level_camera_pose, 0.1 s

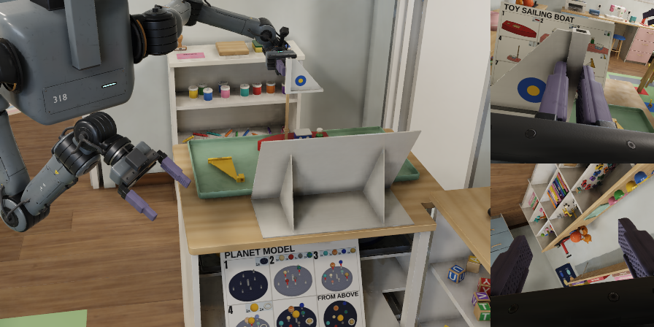R -158 701 1133, 75 54 -38, 61 -32 72, 94. L 134 712 1911, 16 0 -99, -99 0 -16, 15. Base. Camera 1746, 0 48 88, 100 0 0
R461675533575554462561468572094 L534678728516500401401500484015 B500500500

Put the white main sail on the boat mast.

L534684728516500401401500484000
